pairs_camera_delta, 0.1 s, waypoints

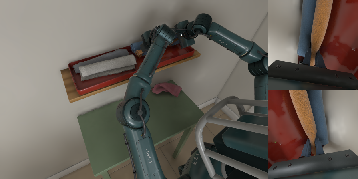R 203 -249 811, -29 3 96, -33 -94 -7, 15. L 46 -186 759, -29 4 95, 33 94 6, 15. Base. Camera 836, -1 -67 -75

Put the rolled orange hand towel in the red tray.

R: position x=+0 y=+1 z=+0 rotation rx=+0.1 ry=+0.1 rz=+0.0 grip=-2 | L: position x=+0 y=+0 z=+0 rotation rx=-0.7 ry=+0.1 rz=-0.3 grip=-2 | base forward=+0 left=+0 turn_left=+0.0
